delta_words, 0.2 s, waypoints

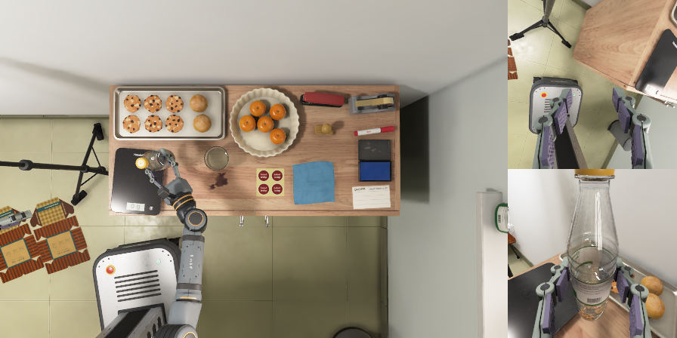R -297 1184 58, -56 24 79, 79 -15 60, 55. L -717 1194 -120, 38 91 19, 83 -42 37, 58. Camera 2117, 0 100 3, 100 0 0

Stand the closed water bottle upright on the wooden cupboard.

R right 65 down 17 near 56 tipnear 3 cw 15 tipleft 8 close 3 L right 0 tipaway 0
